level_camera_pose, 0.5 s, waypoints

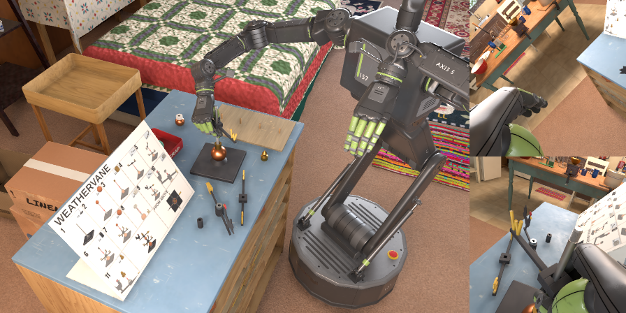R -65 920 1068, 35 91 -22, -34 -9 -94, 0, tips 22 40 121, 17 49 122, 6 45 62, -10 43 56, -22 41 51. L 298 670 776, 0 100 0, 59 0 81, 96, tips 15 12 123, 21 -106 124, 4 -106 125, -13 -107 122, -28 -104 102. Base. Camera 1059, -1 69 72, 100 1 0
R484730517535591478466491406000t500500500i500500500m500500500r500500500l500500500 L574667444500600500559500581096t500500500i500500500m500500500r500500500l500500500 B500500500

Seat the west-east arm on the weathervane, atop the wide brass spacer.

R483736518534591478466490407001t496513495i503488495r500499500l501499501 L575667444
